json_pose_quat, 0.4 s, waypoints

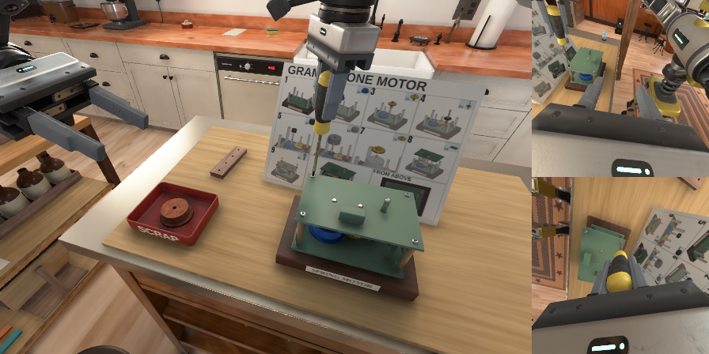R 507 54 285, -1 4 -100, 85 53 1, 29. L 302 265 314, -1 -94 -35, -100 1 0, 59. Base. Head 18 41. Camera 119 26 461, 72 24 -66, 31 -95 0
{"right": {"position": [0.507, 0.054, 0.285], "rotation": [0.015, -0.487, -0.873, -0.012], "gripper": 0.029}, "left": {"position": [0.302, 0.265, 0.314], "rotation": [0.403, 0.580, -0.584, 0.401], "gripper": 0.059}, "base": [0.000, 0.000, 0.000], "head": [0.318, 0.715]}

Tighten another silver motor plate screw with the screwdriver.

{"right": {"position": [0.508, 0.055, 0.282], "rotation": [0.011, -0.831, -0.555, -0.013], "gripper": 0.019}, "left": {"position": [0.303, 0.266, 0.314]}}
